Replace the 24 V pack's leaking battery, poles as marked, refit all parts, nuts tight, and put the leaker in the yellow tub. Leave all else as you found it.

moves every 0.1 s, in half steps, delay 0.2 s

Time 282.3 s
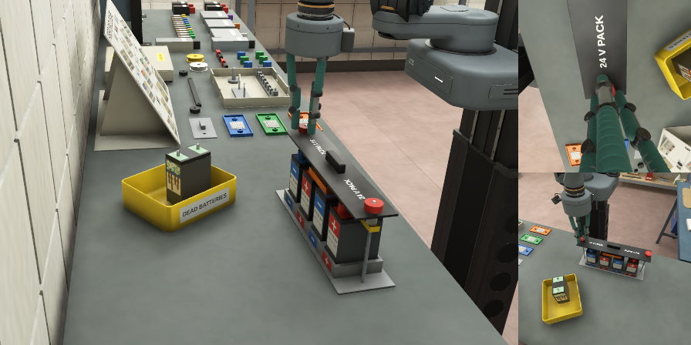C526 R527601509500600500424500434025e555488542

R500500500500610500500
R499500502500608500500
R499500502500608500500
R499500502501608498500
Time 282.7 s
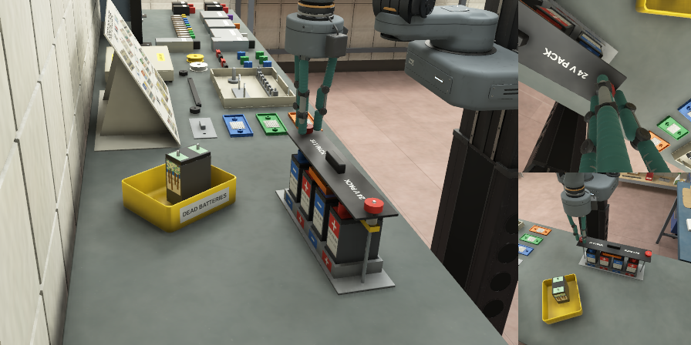C526 R527601509500600500401500512025e556487541

R499500502501610498500
R499500502500612500500
R499498502500612500500
R500498503500610500500
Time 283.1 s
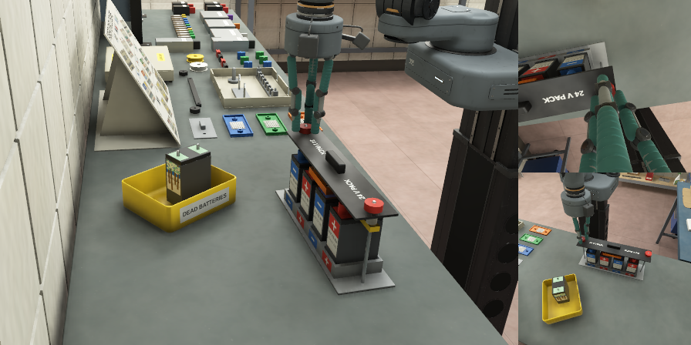C526 R527601508500600500442500581025e557486539

R500498503501608498500
R500498503501610498500
R502498501500610500500
R502498501502610501500
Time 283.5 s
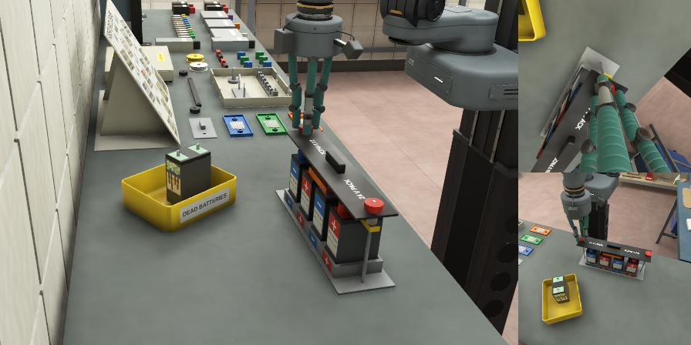C526 R527601508500600500522500598025e558486537

R502498501503610500500
R502498501501610498500
R502498501500610500500
R502498501500610500500
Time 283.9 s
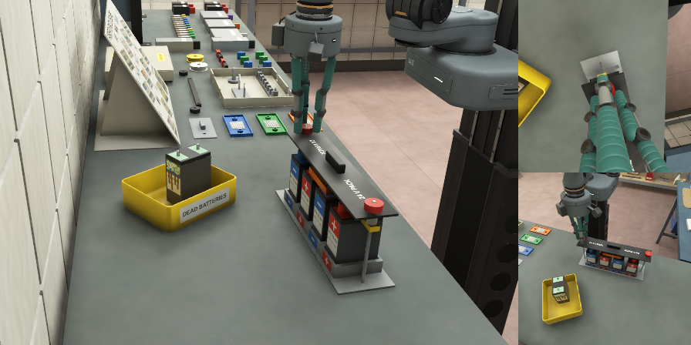C526 R527601509500600499587500549025e560486535

R502498501500612500500
R503498500501610498500
R503498500501610498500
R503498500500606500500
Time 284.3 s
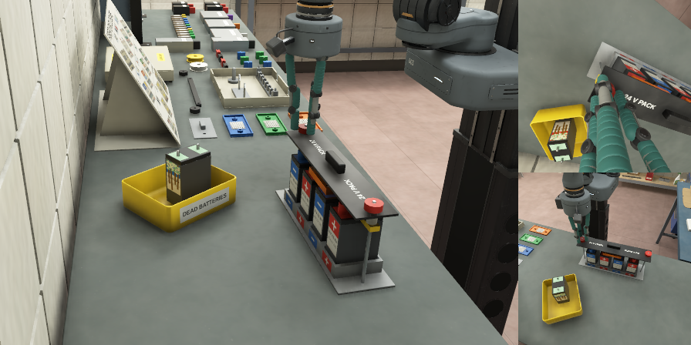C526 R527601509500600499595500469025e562486532

R503498500500588500500
R503498500501564498500
R501498498501536498500
hold
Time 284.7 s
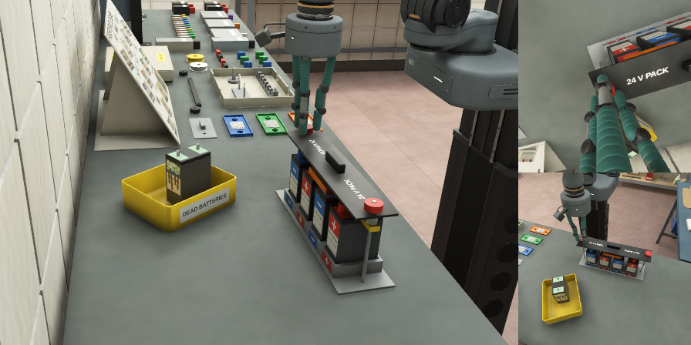C526 R527601509500600499557500418025e563486531

hold
R501498498500502500516
hold
R501498498500500500500
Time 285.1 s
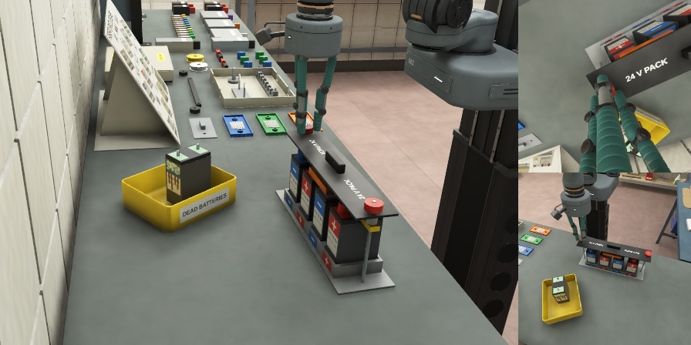C526 R527601509500600500552500415026e563486530

hold
hold
hold
hold
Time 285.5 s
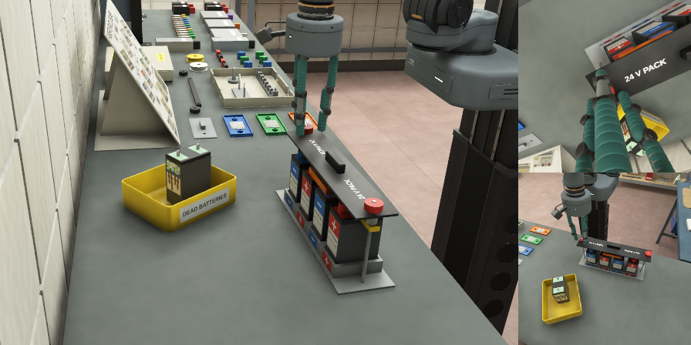C526 R527601509500600500552500415041e564486530

hold
hold
hold
R500502500
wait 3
R501484496500490500500
R503470487500478500500
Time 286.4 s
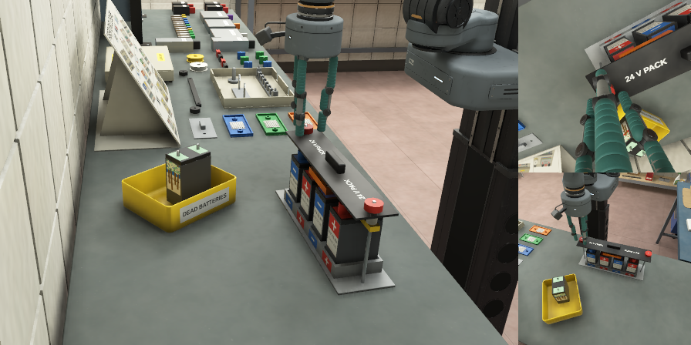C526 R527601509500600500552500415041e563486530

R509468466500470500500
R515474446500468500500
R520480419500466500500
R524488405500466500500
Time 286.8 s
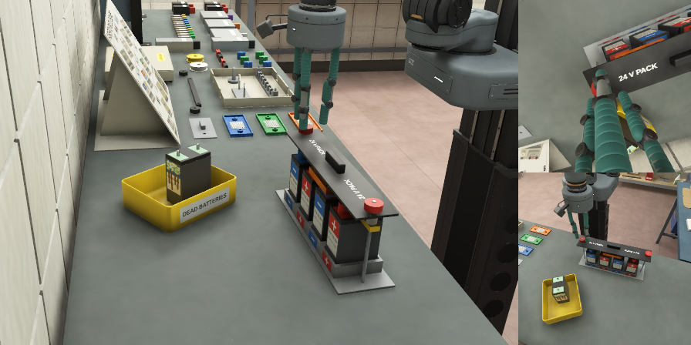C526 R528596504500600500566500425041e567485529

R526492399500468500500
R526492399500468500500
R526490399498466499500
R525490397498466499500
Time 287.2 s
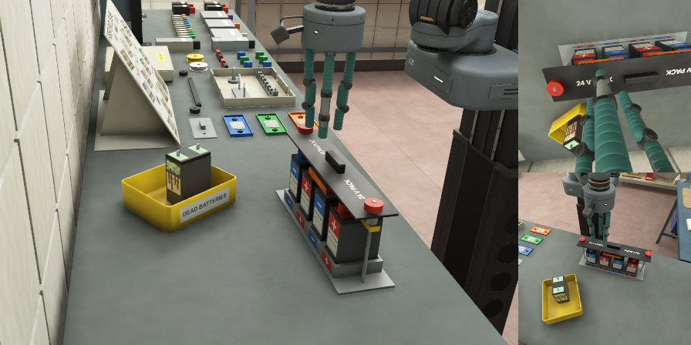C526 R534593483500600500583500444041e569489517

R525492397497466500500
R526492399497468500500
R525490397497468500500
R524492402499468502500
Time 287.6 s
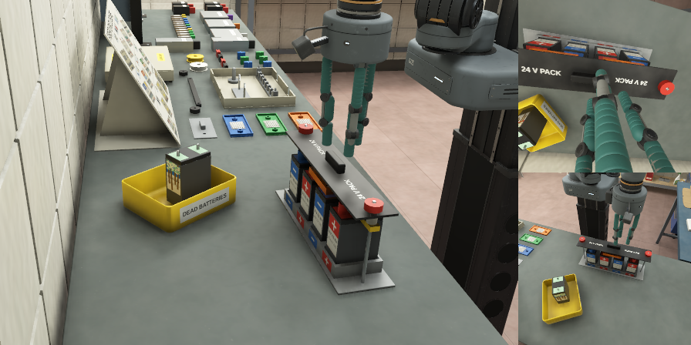C526 R540591460500600500594500467041e570495504

R520496416499466502500
R516502431497466500500
R508512458497472500500
R503520480497478500500
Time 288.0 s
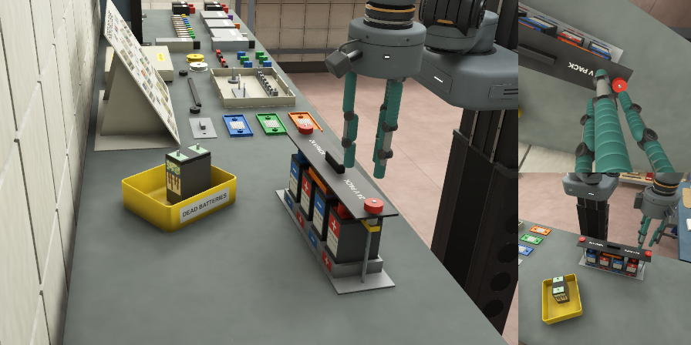C526 R546589441500600501600500492041e571506491

R501514493498488499500
hold
R498500499
hold
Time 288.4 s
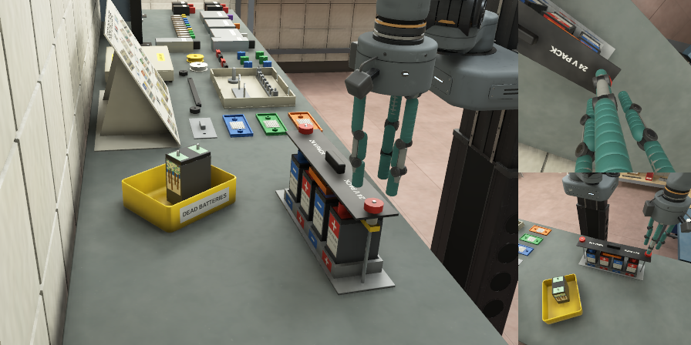C526 R547592436500600501600499506041e571508489

R500502500
R500512500
R500524500
R500532500
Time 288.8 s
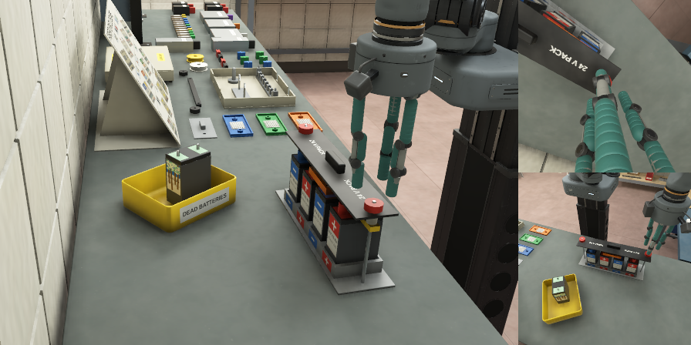C526 R547593436500600500600500506041e571508489

R501532498
R500528500
R500520500499496502500
R500510500499478502500
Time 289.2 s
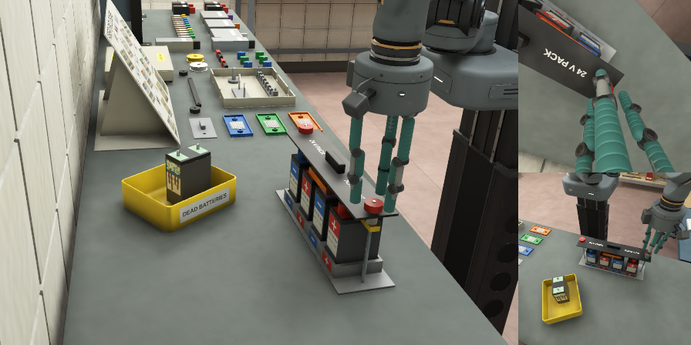C526 R547600436500600500600499506041e570510488

R500502500500456500500
R500500500500430500500
R500500500498410499500
R500500500498400499500
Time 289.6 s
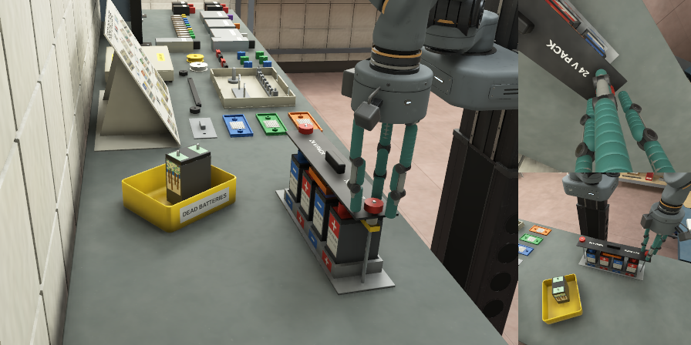C526 R547602436500600500593500538041e570510488

R500498500500398500500
R500500500500398500500
R500500500500398500500
R500500500500398500500
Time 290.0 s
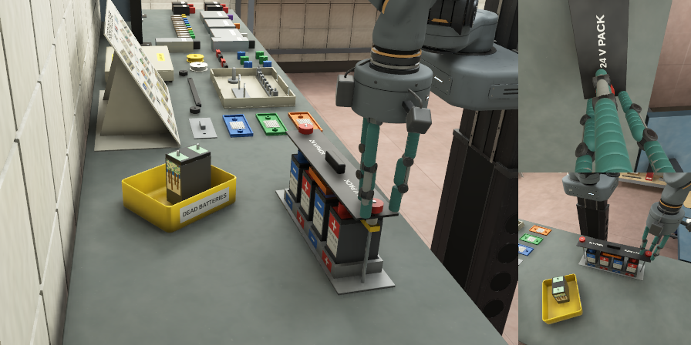C526 R547601436500600500541500591041e569511489

R500500500500400500500
R500500500501400498500
R499500502501398498500
R500502500500398500500
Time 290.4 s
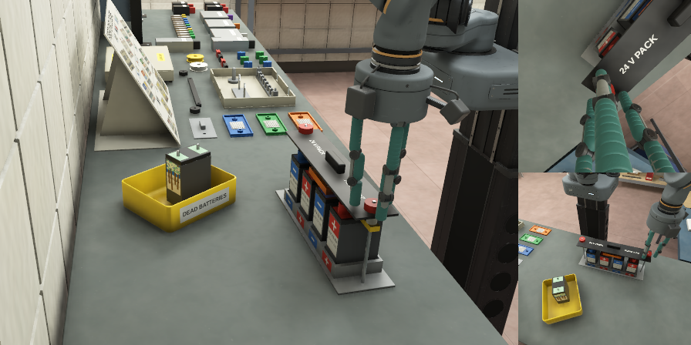C526 R547601436500600500466500594041e568512489

R498500499500400500500
R500500500500400500500
R500500500500400500500
R500500500501398498500
